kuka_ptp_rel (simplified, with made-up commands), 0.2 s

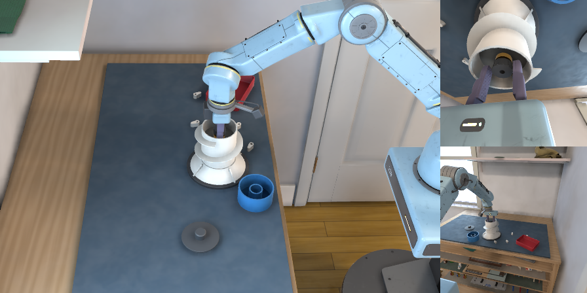R joints 10 44 9 81 -25 65 -20, 655 -55 151, 0 0 -100, -4 100 0, 39. Torso joints 529. Base. Camera 732 1052 1158, -5 -72 -69, -100 4 4

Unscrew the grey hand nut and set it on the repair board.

PTP_REL {A1 -3.06, A2 0.89, A3 -5.32, A4 -2.31, A5 4.08, A6 1.25, A7 21.79}
